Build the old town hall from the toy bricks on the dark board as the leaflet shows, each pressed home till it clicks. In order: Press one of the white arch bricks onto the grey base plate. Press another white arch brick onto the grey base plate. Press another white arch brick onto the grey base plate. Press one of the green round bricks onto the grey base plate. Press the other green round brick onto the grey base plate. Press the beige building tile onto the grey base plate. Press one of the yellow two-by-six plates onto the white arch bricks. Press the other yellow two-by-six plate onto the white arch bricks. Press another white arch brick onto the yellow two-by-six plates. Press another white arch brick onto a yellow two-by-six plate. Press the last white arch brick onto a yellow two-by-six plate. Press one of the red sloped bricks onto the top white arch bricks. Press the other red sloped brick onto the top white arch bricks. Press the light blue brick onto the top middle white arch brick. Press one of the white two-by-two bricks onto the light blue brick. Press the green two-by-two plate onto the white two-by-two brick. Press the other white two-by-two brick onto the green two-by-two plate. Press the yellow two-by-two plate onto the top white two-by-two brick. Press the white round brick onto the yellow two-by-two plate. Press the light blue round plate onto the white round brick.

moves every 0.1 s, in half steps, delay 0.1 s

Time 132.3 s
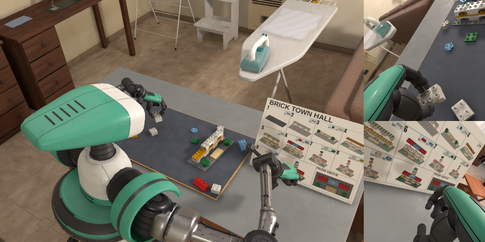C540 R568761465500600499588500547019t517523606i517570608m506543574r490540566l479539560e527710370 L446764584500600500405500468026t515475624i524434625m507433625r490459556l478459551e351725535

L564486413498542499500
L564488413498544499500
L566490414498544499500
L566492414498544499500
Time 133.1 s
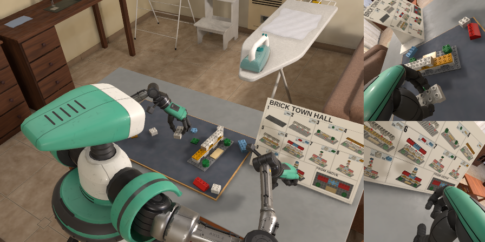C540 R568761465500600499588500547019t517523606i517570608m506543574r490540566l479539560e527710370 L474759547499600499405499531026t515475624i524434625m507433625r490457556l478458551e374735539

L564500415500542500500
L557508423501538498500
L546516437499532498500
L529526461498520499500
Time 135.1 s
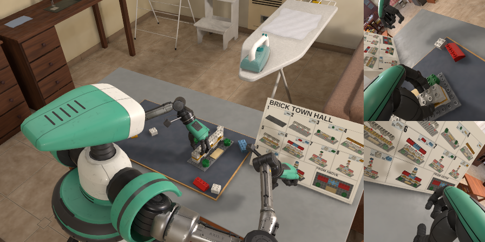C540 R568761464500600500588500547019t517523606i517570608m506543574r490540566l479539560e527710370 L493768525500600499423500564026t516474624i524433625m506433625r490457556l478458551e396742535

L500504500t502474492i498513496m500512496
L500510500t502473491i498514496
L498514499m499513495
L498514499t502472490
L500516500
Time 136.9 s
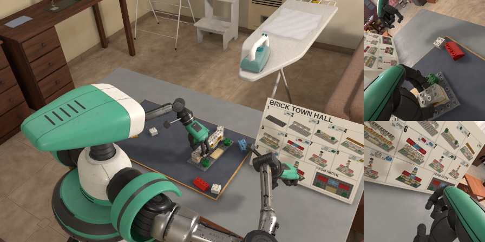C540 R568761464500600500588500547019t517523606i517570608m506543574r490540566l479539560e527710370 L493769525501600500424501564032t515477624i524431625m506430624r490457556l478458551e396742535

L498482499t500508500i500491500m500491500r500501502l500501501
L493466504500498500500t500513500i500486500m500486500r500502506l500502505
L469458518500490500500t500516500i500483500m501483500r500502504l500501504
L440460532500480500500t500513500i500487500m501487500r500501506l501501506
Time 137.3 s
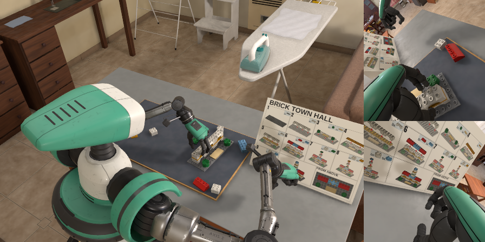C540 R568761465500600500588500547019t517523606i517570608m506543574r490540566l479539560e527710370 L492766525500600500423501564049t515485624i524421625m506421625r490458558l478460552e395741536

L414474543500474500500t500508500i500492500r500501505
L403486550500470500500l501501504
L400494553499470502500l500500502
L400496553499470502500r500500501
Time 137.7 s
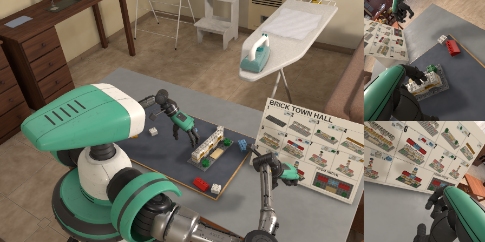C540 R568761465500600500588500547019t517523606i517570608m506543574r490540566l479539560e527710370 L476760534501600500413501549075t515498624i524408625m507409625r490460565l479461558e377738538

L400498553499468502500r500500501
L401500551499468502500
L409502545499472502500e404444471
L416504541500476500500e431494452
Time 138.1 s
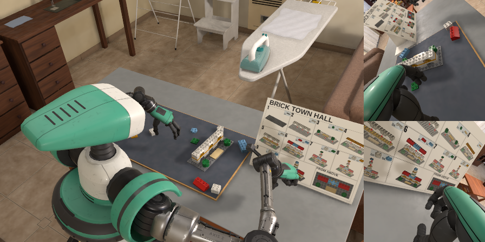C540 R568761465500600500588500547019t517523606i517570608m506543574r490540566l479539560e527710370 L455760545501600500404501528075t515498624i524408625m507408625r490460566l479461559e352725536

L413508545500474500500e446534436
L405510551499470502500
L400512553499468504500
L398514553499468504500
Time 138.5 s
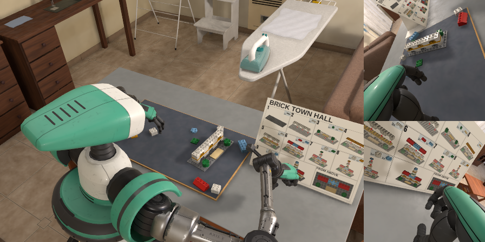C540 R568761464500600500588500547019t517523606i517570608m506543574r490540566l479539560e527710370 L437761555502600500400502508075t515498624i524408625m507408625r490460566l479461559e339729523

L396518552501468504500
L398520553501468502500
L398522555499468502500
L398524553499470502500
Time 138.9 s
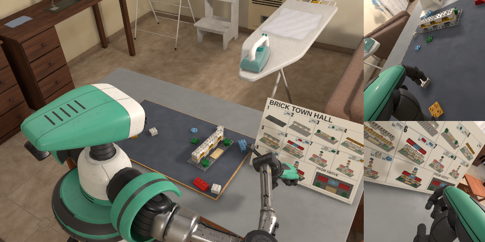C540 R568761465500600500588500547019t517523606i517570608m506543574r490540566l479539560e527710370 L416764566501600501401501485075t515498624i524408625m507408625r490460566l479461559e333736508

L405524551499470502500
L413522545499472502500e492504472
L433522534499480502500
L456524520499488502500
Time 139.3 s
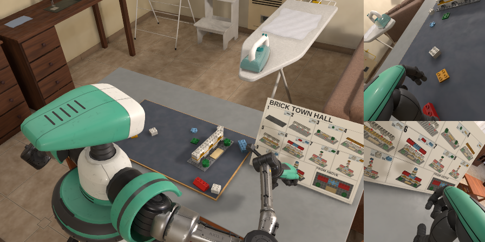C540 R568761465500600500588500547019t517523606i517570608m506543574r490540566l479539560e527710370 L396768577501600500407501464075t515498624i524408625m507408625r490460566l479461559e331738500

L478520510499492502500
L491510503
hold
L500500500
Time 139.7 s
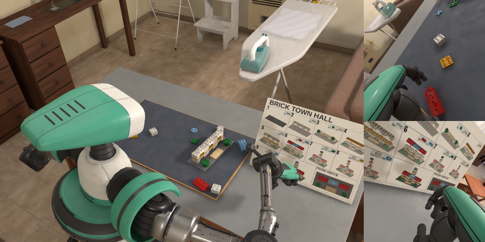C540 R568761465500600500588500547019t517523606i517570608m506543574r490540566l479539560e527710370 L390771579500600500409500458075t515498624i524408625m507408625r490460566l479461559e331739499

hold
L500508500
L498518499
L498524499500498500500
L498524499
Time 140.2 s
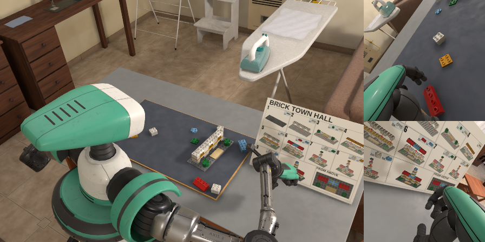C540 R568761465500600500588500547019t517523606i517570608m506543574r490540566l479539560e527710370 L389773579500600500409500458075t515498624i524408625m507408625r490460566l479461559e331739498

L501520498
L500512500t500499500i500501500m500501500
L500506500t500493500i500506500m500506500
Lt500488500i500512500m500512500
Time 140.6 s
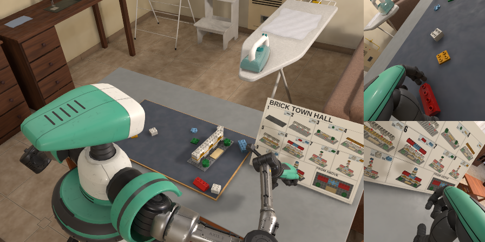C540 R568761465500600500588500547019t517523606i517570608m506543574r490540566l479539560e527710370 L389778579500600500409500458075t515498624i524408625m507409625r490460566l479461559e332740497

Lt500488500i500512500m500512500
Lt500499500i500502500m500503500
Lt501492500i499500500r500500499l500500499
Lt501483499i499504500m500504499r500500497l501500497
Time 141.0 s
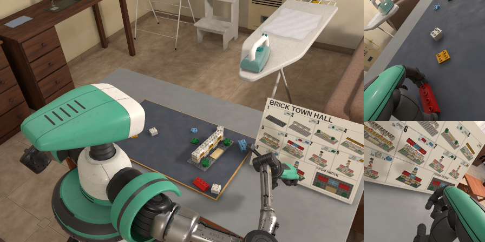C540 R568761465500600500588500547019t517523606i517570608m506543574r490540566l479539560e527710370 L389778579500600500409500457060t515492624i524417626m507417625r490460566l479461559e332740497

Lt501478498i499508500m499508499
Lt501481498r500500497l501499497
L502492499500504500500t501480497i499512499m500512498r500500497l500500498
L510478495500510500500l500500498
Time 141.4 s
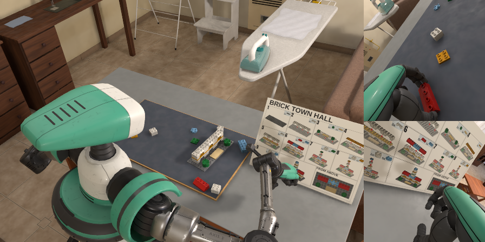C540 R568761465500600500588500547019t517523606i517570608m506543574r490540566l479539560e527710370 L389778579500600500409500457059t515489624i524415626m506415625r490460563l479460556e332740497

L530470484500524500500r500500497l500500498
L555470471500540500500l500499498
L574474462500554500500r500499497l500499498
L582476458500562500500
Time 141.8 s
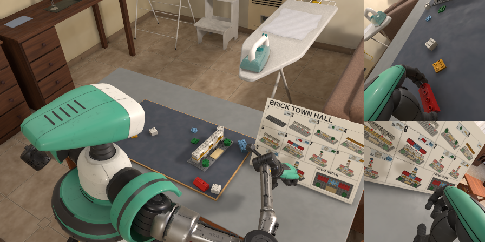C540 R568761464500600500588500547019t517523606i517570608m506543574r490540566l479539560e527710370 L396773576500600500404500473058t515490624i524416625m507416625r490460559l479460554e332739501

L587476455498566499500l500499498
L587476453498566499500r499499499
L587478453498566499500
L587478453499566498500
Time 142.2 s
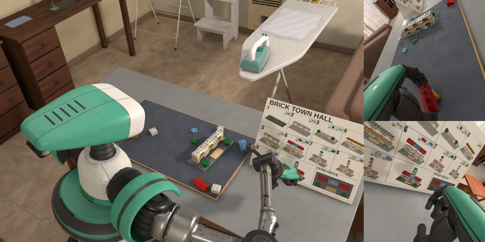C540 R568761465500600499588500547019t517523606i517570608m506543574r490540566l479539560e527710370 L413768567499600500402499520058t515490624i524416625m507416625r490459557l478459552e336733515

L579482459499562498500t500479497r500499499
L569486465498554499500
L560488468498548499500
L560488468499546498500e567510541
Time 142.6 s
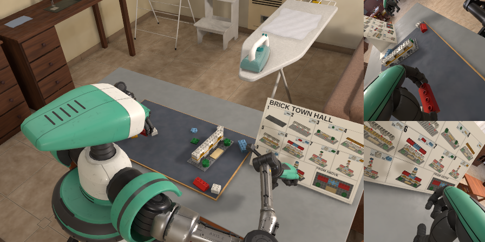C540 R568761465500600499588500547019t517523606i517570608m506543574r490540566l479539560e527710370 L430764558499600500420499560058t514490624i524416625m507416625r490458556l478459551e344723531

L567488466499550498500e589544531
L577490461499556498500
L584490457499562498500
L589490454500566500500e628518526
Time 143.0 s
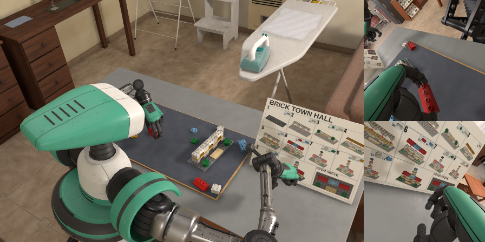C540 R568761465501600499588500547019t517523606i517570608m506543574r490540566l479539560e527710370 L444762551500600499448501586058t514490624i524416625m507416625r490458556l478459551e361729539

L589490454500568500500e625490528
L589490454501566498500e620470524
L589492454501566498500e621462514
L587494453500566500500e624454504
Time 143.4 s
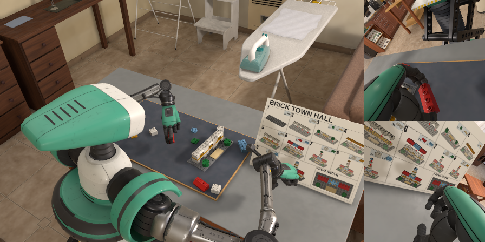C540 R568761465500600499588500547019t517523606i517570608m506543574r490540566l479539560e527710370 L463760541500600499495501600058t514490624i524416625m507416625r490458556l478459551e388729544

L587496453500566500500e628448493
L585498455501564498500e623444481
L577498459501560498500e612446469
L563500465501548498500e594452466
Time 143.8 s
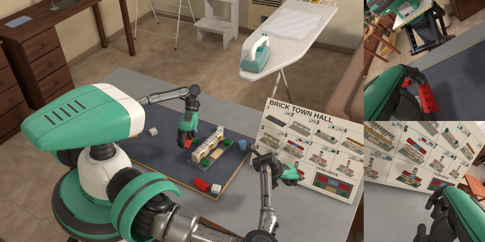C540 R568761465500600499588500547019t517523606i517570608m506543574r490540566l479539560e527710370 L482759531499600499542501591058t514490624i524416625m507416625r490458556l478459551e415718542

L545508476501534498500t502479498i500510499m499511498r500499499e566466470
L525512487501520498500e537480480
L509508497e515492492
L502502501
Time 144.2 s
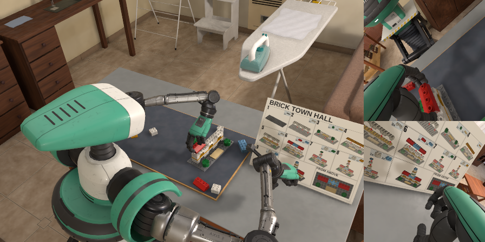C540 R568761464500600500588500547019t517523606i517570608m506543574r490540566l479539560e527710370 L492761526499600499565501576058t514490624i524417625m506417625r490457556l478459551e429711536

hold
hold
L498504499501500498500
L496512499e494496506
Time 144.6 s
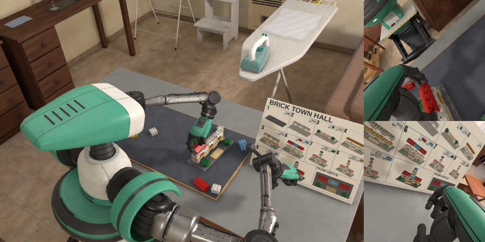C540 R568761465500600499588500547019t517523606i517570608m506543574r490540566l479539560e527710370 L492761526500600500565500576058t515490624i524417625m506417625r490457556l478459551e430710536

L496514499e496494505
L498510499e499494504
hold
hold
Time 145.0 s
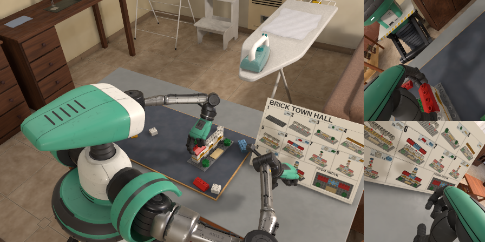C540 R568761465500600500588500547019t517523606i517570608m506543574r490540566l479539560e527710370 L492764526500600500566500575058t515490624i524417625m506417625r490457556l478459551e429710537

hold
L500504500t503469495i499514499m500515497
L500510500502500501500t503466493i499516498m500516496
L500514500503500503500t503465492i499518498m499518496
L501520498503500505500
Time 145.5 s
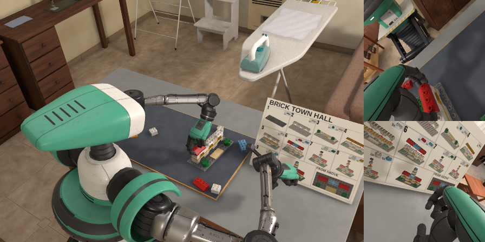C540 R568761464500600500588500547019t517523606i517570608m506543574r490540566l479539560e527710370 L492764526501600500566499575058t515490624i524417625m507417625r490457556l478459551e429710537

L502524499503500505500
L502526499503500505500i498517498
L500524500
L500526500501500502500
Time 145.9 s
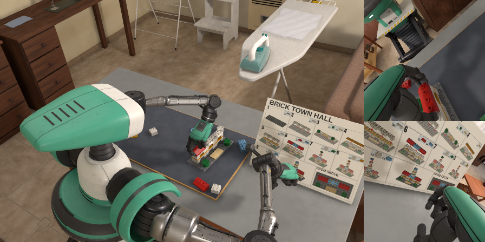C540 R568761464501600500588500547019t517523606i517570608m506543574r490540566l479539560e527710370 L492765526498600502566500575057t515490624i524417625m506417624r490457556l478459551e431710535

L500528500
L500528500
L499530502
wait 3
L499512502500500500500t501482498i499509499m500508499
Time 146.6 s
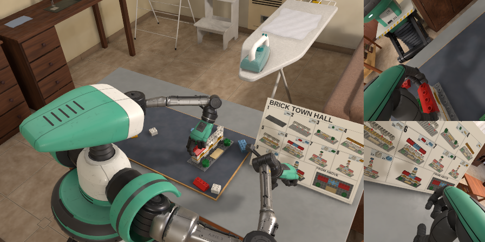C540 R568761464501600500588500547019t517523606i517570608m506543574r490540566l479539560e527710370 L492765526498600503566499575057t515490624i524418625m506418624r490457556l478459551e431710535

L499498502t500499500i500501500m500501500e494490505
L499496502t500501500i500499500m500499500
L499498502500500500500t500501500i500499500m500499500
Lt500501500i500498500m500498500
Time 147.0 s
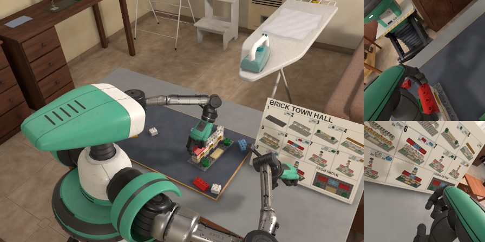C540 R568761465500600499588500547019t517523606i517570608m506543574r490540566l479539560e527710370 L492765526498600503566499575061t515492624i524417625m506417624r490457556l478459551e430709536

Lt500502500i500497500m500498500
Lt501503500i500496500m500496500
Lt501503500i500498500m500499500
Lt500502500r500501502l500501502
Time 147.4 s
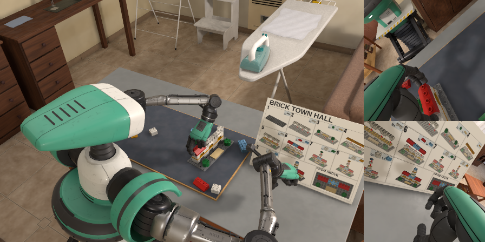C540 R568761464500600500588500547019t517523606i517570608m506543574r490540566l479539560e527710370 L491765526498600503566499575067t515495624i524413625m506413624r490457556l478459551e430709536

L500496500t500502500i500498500m500498500r500503503l501503503
L500484500i500496500m500496501r500502506l501502505e499484504
L501470496t500494500i500504500m500503501r500501509l501501507e501472504
L507460477498496499500t500488501i500512501m500510501r500500507e501474502
L516460455498490499500t500486500i500513500m500512500e505484497
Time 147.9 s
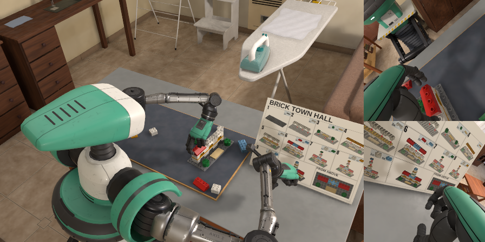C540 R568761465500600499588500547019t517523606i517570608m506543574r490540566l479539560e527710370 L492762526498600503566499575070t515496624i524411625m506411625r490460562l479461557e430706537

L523482430498484499500t500494500i500502500m500501500e513498491
L531504413499482498500t501485498i499506499m500505499r500500498l500500498
L533520406499482498500t500499500i500502500m500503500r500501500l500499500
L533528406499480498500t500495500i500505500m500505500r500500499l500500499
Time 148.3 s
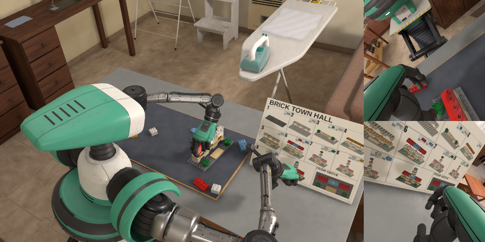C540 R568761464500600499588500547019t517523606i517570608m506543574r490540566l479539560e527710370 L496757512498600502558499581047t515482624i524421625m506420625r490460566l479461559e433704535

L532532407497480497500t499504501i501500500m500501500r500500501l500500501
L532534409497480497500e523520473
L527534418497484497500i500499500e523516473
L523532432499486498500e518516476
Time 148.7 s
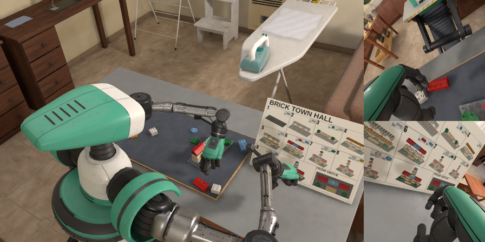C540 R568761465500600499588500547019t517523606i517570608m506543574r490540566l479539560e527710370 L503764493500600501546500589042t515481624i524425625m506424625r490460566l479461559e438709529

L516530455499490498500
L510526474498494499500
L503516489
hold
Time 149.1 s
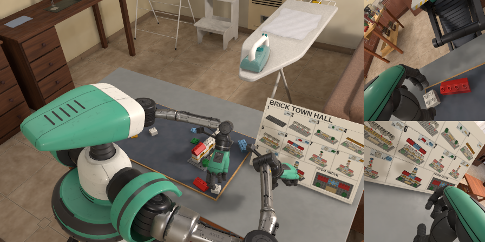C540 R568761464500600500588500547019t517523606i517570608m506543574r490540566l479539560e527710370 L507770482500600500540500592043t515482624i524424625m506424625r490460566l479461559e441713525

L498500499501500498500
hold
hold
L504502495500502500500
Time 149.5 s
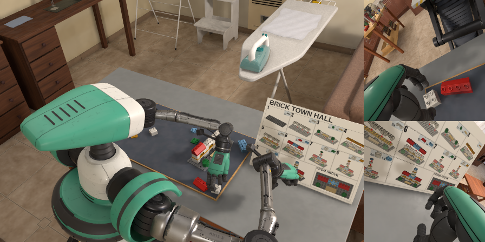C540 R568761465500600500588500547019t517523606i517570608m506543574r490540566l479539560e527710370 L507771481501600500539500592043t515482624i524424625m506424625r490460566l479461559e441713525

L507506490
L505514491501502502500
L501520498
L498524499500500500500
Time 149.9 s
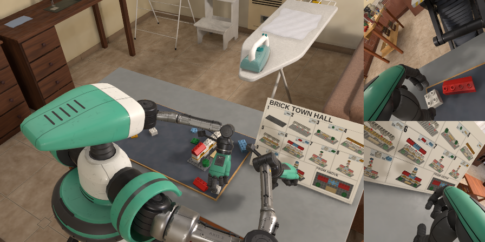C540 R568761464500600500588500547019t517523606i517570608m506543574r490540566l479539560e527710370 L508772480500600500540500592043t515482624i524424625m506424625r490460566l479461559e442714523

L500522500
L500516500
L500510500
hold
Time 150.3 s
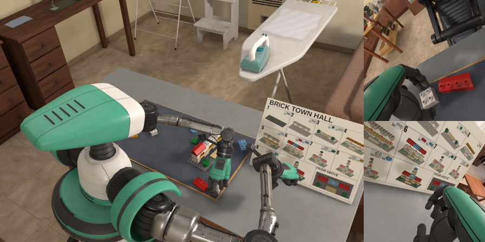C540 R568761465500600499588500547019t517523606i517570608m506543574r490540566l479539560e527710370 L508777480500600500540500592043t515482624i524424625m506424625r490460566l479461559e442716522

hold
Lt500497500i500502500m500502500
Lt500491500i500508500m500508500
Lt500488500i500512500m500511500
Lt500489500i500512500m500511500
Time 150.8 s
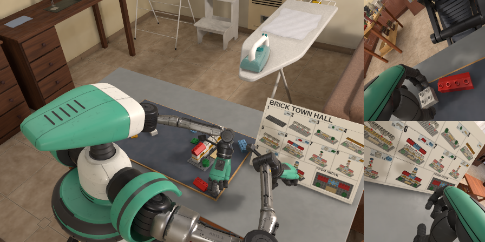C540 R568761465500600500588500547019t517523606i517570608m506543574r490540566l479539560e527710370 L508777480500600500540500592037t515479624i524427625m506427625r490460566l479461559e442716522

Lt500498499i500501500m500500499
Lt501490497i499502498m500502498r500500498l500500498
Lt502482494i498506497m500505497r500500497
Lt502481494i498509497m500508497r500500497l501500497
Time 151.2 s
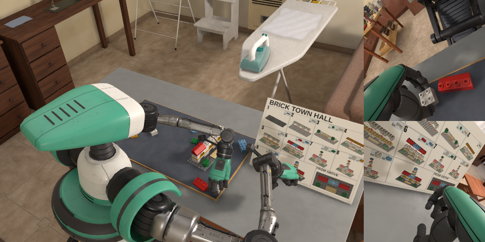C540 R568761464500600500588500547019t517523606i517570608m506543574r490540566l479539560e527710370 L508777480500600500540500592028t515475624i524432626m506431625r490460566l479461559e442716522

L500498500t502482495i499511498m499510497r500500497
L503490505r500500497l501499498
L510482516r500500497l501499498
L518486531m500509497r500500497l500500498
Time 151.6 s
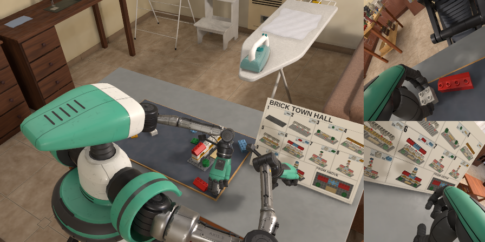C540 R568761464500600500588500547019t517523606i517570608m506543574r490540566l479539560e527710370 L508777481500600500540500592026t515473624i524432625m506432625r490460562l479461556e442716522

L525496541l500500498
L521508536r500499497l500500498
L513516521
L504512507l500499498
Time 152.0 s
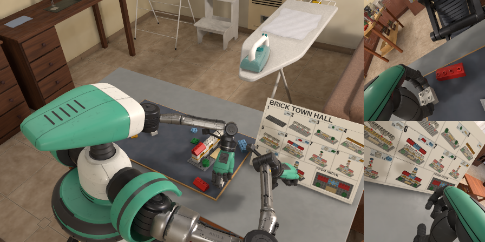C540 R568761465500600499588500547019t517523606i517570608m506543574r490540566l479539560e527710370 L512776488500600500540500592026t515473624i524432625m506432625r490460559l479460553e445715519

L501504502
Lr499499499
hold
R502498499 Lt501486496i499507498m500507498l500499500
R512498489 Lt500495499i500502499m500502499r501500500l500499500
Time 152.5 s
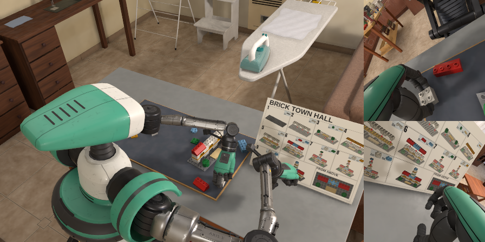C540 R568761465500600500588500547019t517523606i517570608m506543574r490540566l479539560e527710370 L513777489500600500540500591026t515473624i524432625m506432625r490458557l478459551e446715518

R524496476 Lt500501500i500499500m500499500l500501500
R539498462 Lt500501500i500499500m500499500l500501500
R548498454502500501500 L500496500
R542500458 L500484500t500501500i500499500m500499500
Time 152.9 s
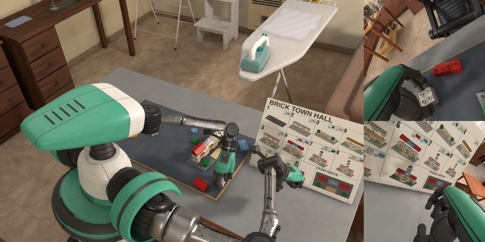C540 R573761460500600499588500547019t517523606i517570608m506543574r490540566l479539560e526709367 L513777489500600500540500592030t515475624i524430625m506430625r491458557l478459551e446715518

R530502469 L498470499500496500500t500504500i500496500m500496500e492482519
R515502484 L487468500500478500500t500511500i500490500m500490500r499500503l500500503e469484547
L475474501500458500500t500515500i500486500m500485500r499501504l501501503e443494570
L465480500498442499500t500517500i500484500m500483500r499501507l501501506e424502579
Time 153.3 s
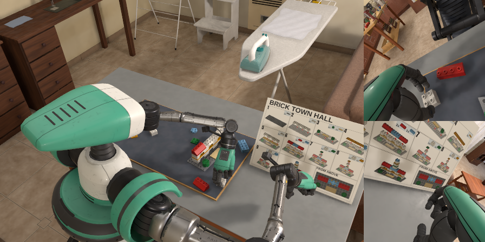C540 R580761453500600500588500547019t517523606i517570608m506543574r490540566l479539560e525708363 L512773489500600501534500594039t515480624i524426625m507426625r491459557l478459552e443713522

L461486498498436499500t500513500i500487500m500488500e417502575
L459492498498434499500r500500504l500501504e415498566
L461496497498434499500r500500502l500500502
L461496497498434499500m500499500r500500502
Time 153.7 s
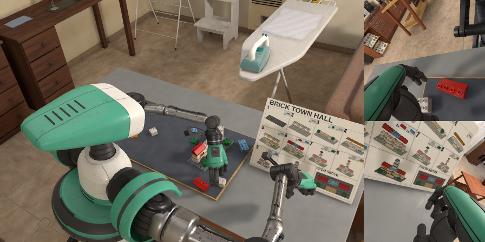C540 R580761453500600500588500547019t517523606i517570608m506543574r490540566l479539560e525708363 L505770489500600501491499600073t515497624i524409626m507409625r490460564l479461558e427712538

R500500500 L461496498498436499500
L465498500500442500500
L471500498500450500500e452478521
L478508497498464501500
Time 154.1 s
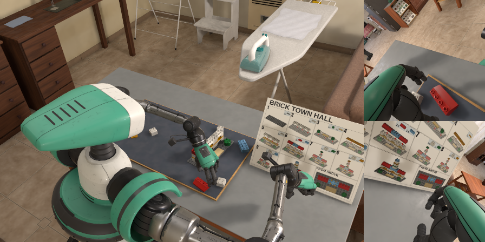C540 R580761453500600500588500547019t517523606i517570608m506543574r490540566l479539560e525708363 L497769488501600501448500585075t515498624i524408626m507408625r490460566l478461559e411710546

L486512498498476501500
hold
L498504499
hold
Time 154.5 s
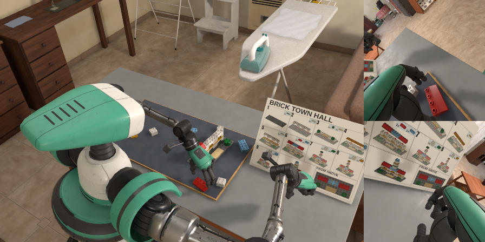C540 R580761453500600500588500547019t517523606i517570608m506543574r490540566l479539560e525707363 L494771488500600500432500573075t515498624i524408626m507408625r490460566l478461559e406709548

hold
L500510500
L498520499502498499500
L498524499
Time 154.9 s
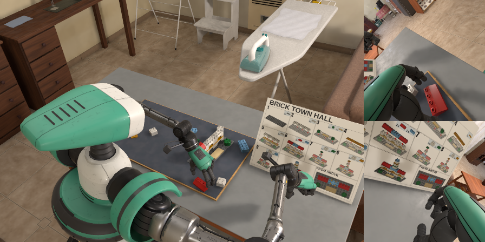C540 R580761453500600500588500547019t517523606i517570608m506543574r490540566l479539560e525707363 L494773488500600500432500573075t515498624i524408626m507408625r490460566l478461559e406709548

L498520499500500500500
L500516500
L500510500t500497500i500502500m500503500
Lt500491500i500508500m500509500
